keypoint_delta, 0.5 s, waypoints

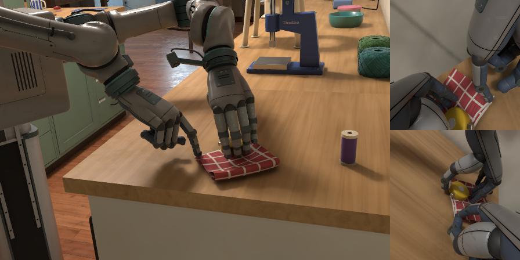R -80 344 747, -3 100 5, 95 5 -31, 0, tips 33 78 95, 29 110 115, 5 29 74, -8 26 68, -19 28 65. L 39 329 745, 12 99 0, -7 1 100, 65, tips 15 -8 122, 21 -87 123, 4 -88 123, -13 -88 119, -28 -88 104. Camera 354, -2 37 93, 100 6 0

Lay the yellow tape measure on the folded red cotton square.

R500500500500500501500500501t500500500i500498502m500500500r499500500l501500500 L525502500455501494485503508t500500500i500501500m500500499r500500500l500500500
